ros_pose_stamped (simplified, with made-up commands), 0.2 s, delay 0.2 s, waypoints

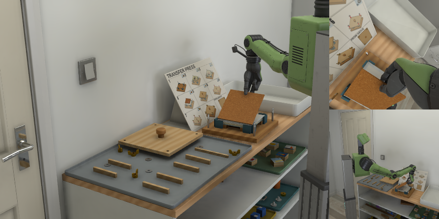R 620 -66 150, -44 52 -74, 42 -61 -68, 0, tips 14 38 124, 23 52 124, 6 53 125, -10 43 56. Base. Camera -1196 976 766, 89 -33 -31, -35 -94 -2
pose: {position: {x: 0.6195, y: -0.0661, z: 0.1496}, orientation: {x: -0.886, y: -0.289, z: 0.137, w: 0.337}}
gripper: {position: 0.0002}
thumb: {thumb_x: 0.0143, thumb_y: 0.0376, thumb_z: 0.1236}
index: {index_x: 0.0231, index_y: 0.0522, index_z: 0.1245}
middle: {middle_x: 0.0063, middle_y: 0.0533, middle_z: 0.1250}
ring: {ring_x: -0.0100, ring_y: 0.0430, ring_z: 0.0557}
base: {forward: 0.0000, left: 0.0000, turn_left: 0.000}

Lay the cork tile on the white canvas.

pose: {position: {x: 0.6216, y: -0.0653, z: 0.1444}, orientation: {x: -0.885, y: -0.287, z: 0.144, w: 0.336}}
gripper: {position: 0.0000}
thumb: {thumb_x: 0.0133, thumb_y: 0.0376, thumb_z: 0.1236}
index: {index_x: 0.0231, index_y: 0.0512, index_z: 0.1245}
middle: {middle_x: 0.0063, middle_y: 0.0523, middle_z: 0.1250}
ring: {ring_x: -0.0100, ring_y: 0.0430, ring_z: 0.0556}
base: {forward: 0.0000, left: 0.0000, turn_left: 0.001}
